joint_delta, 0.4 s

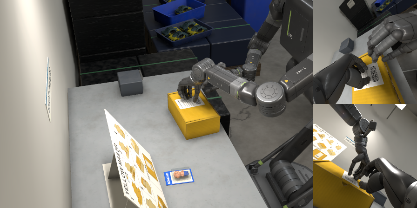R joints 6 32 -56 118 -73 -51 90, 422 -71 127, 84 13 -53, 52 9 85, 22, tips 15 28 124, 21 66 125, 4 66 125, -12 66 122, -27 68 109. L joints 66 19 -77 83 73 -56 -11, 488 -42 106, 0 3 -100, -34 94 3, 22, tips 15 -30 124, 21 -68 127, 4 -66 127, -12 -64 122, -27 -66 109. Torso joints 350. Base. Camera 842 1338 1085, -11 -81 -58, -98 17 -5

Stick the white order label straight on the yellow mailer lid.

R486642565573559549558514t500492500i500508500m500508500r500508500l500508500 L484512492544481503515505t500504500i500500499m500498499r500497500l499497500 B500500500
